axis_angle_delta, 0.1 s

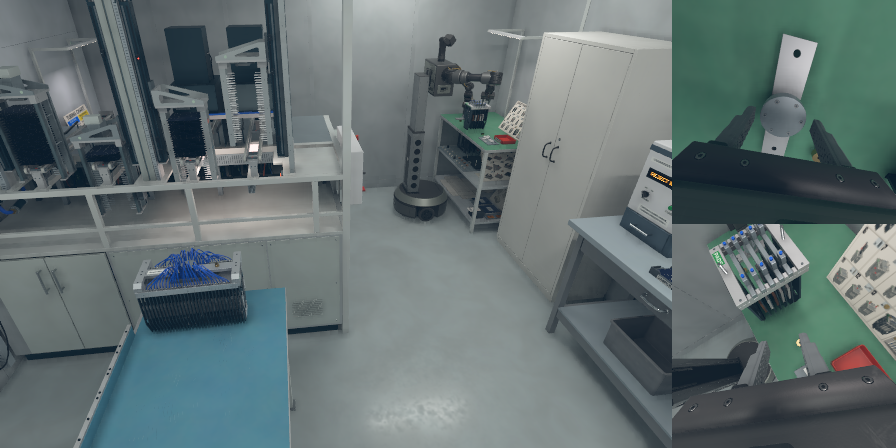R 458 -166 316, 19 58 -80, 95 -31 0, 42. L 525 393 51, 0 0 -100, 0 -100 0, 77. Base. Camera -1268 -3736 1252, 8 86 -51, 99 -10 -1

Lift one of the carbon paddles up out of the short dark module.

right position: -0.8 0.6 2.8; rotation: 0.96 -0.29 0.00 15.8
left position: 0.0 0.1 4.7; rotation: -0.59 0.51 0.63 0.1
base: 0.0 0.0 0.0
